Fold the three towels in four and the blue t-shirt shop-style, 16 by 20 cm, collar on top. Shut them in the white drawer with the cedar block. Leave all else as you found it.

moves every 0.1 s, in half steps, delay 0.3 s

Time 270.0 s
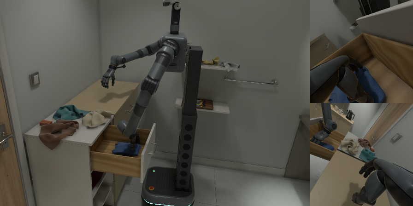C522 R414661724500600500450500413058t517510623i527584624m506584624r484584621e494598801 L477733618513599496473499404085t517504624i528403625m506402625r483404621e497611585

L491470495498470508500
L489474495498470508500
L489480495500470506500
L491484495499470504500
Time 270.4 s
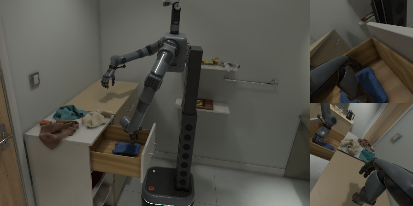C522 R415661724500600500450500413058t517510623i527584624m506584624r484584621e494598801 L475726617510599497489498401087t517505624i528402625m506401625r483402621e502603578

L491488495497470503500
L491490495498472501500
L492490493499470502500
L492492493498470501500
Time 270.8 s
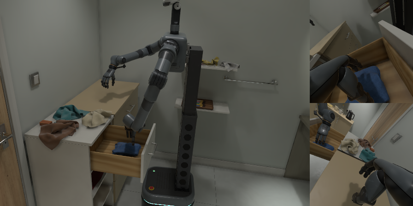C522 R415661724500600500450500413058t517510623i527584624m506584624r484584621e494598801 L472721616506600496515495401087t517505624i528402625m506401625r483402621e508598573

L494492494498470501500
L492492493498470501500
L492494491498470501500
L492494491498470501500
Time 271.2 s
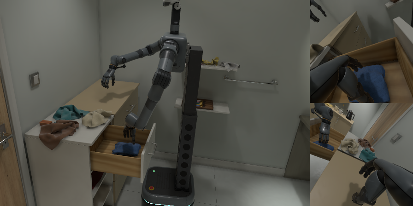C522 R415661724500600500450500413058t517510623i527584624m506584624r484584621e494598801 L470719615506600496537494407087t517505624i528402625m506401625r483402621e513596571

L492494493498470501500
L492496493498470501500
L494496492498470501500
L494496492498472501500
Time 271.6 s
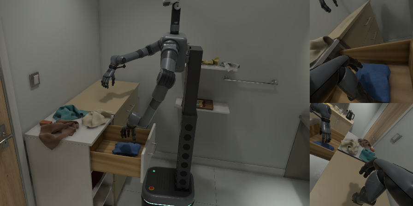C522 R415661724500600500450500413058t517510623i527584624m506584624r484584621e494598801 L469717613507600496555493417087t517505624i528402625m506401625r483402621e519596570

L494498492498474501500
L494500492498476501500
L495500494498482501500
L499500496498488501500
